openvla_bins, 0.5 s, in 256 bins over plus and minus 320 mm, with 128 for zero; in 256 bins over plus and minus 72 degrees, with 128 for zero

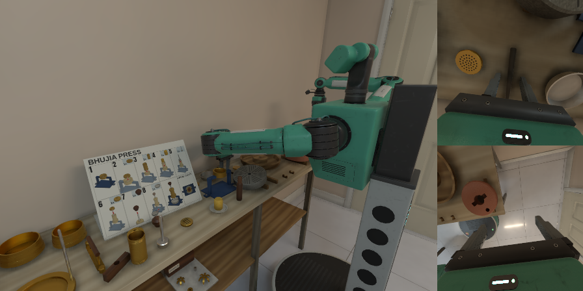R 682 -219 1491, 0 95 30, 71 -21 67, 110. L 38 147 1316, 0 96 29, -69 21 -69, 44. Base. Camera 550, 0 -95 -30

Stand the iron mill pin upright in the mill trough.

128 128 128 128 128 128 255 128 129 128 128 128 127 101 128 128 128
